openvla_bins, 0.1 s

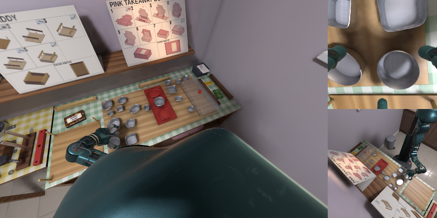R -325 184 698, 9 29 95, -32 92 -25, 121, tips 0 -69 152, 60 34 152, -60 34 152. Base. Head -42 59. Camera 772, 0 -52 -85

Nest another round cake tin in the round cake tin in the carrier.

128 131 135 128 128 128 193 128 136 128 124 126 128 132 126 128 128 128 128 128 128
